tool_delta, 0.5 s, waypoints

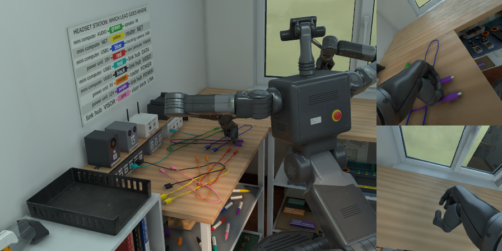R 611 639 2159, -34 91 23, 57 0 82, 6, tips 17 32 107, 18 62 108, 7 43 74, -10 40 66, -21 39 60. L 185 911 1968, 16 99 -4, -23 0 -97, 0, tips 17 -39 105, 19 -52 106, 6 -44 69, -9 -40 61, -21 -40 55. Base. Camera 907, -2 38 92, 100 6 0

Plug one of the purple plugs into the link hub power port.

R500500500500500500501t500499500i500500500m500500500r500500500l500500500 L489499497500500500501t505473478i507525478m500500496r499499497l500499497
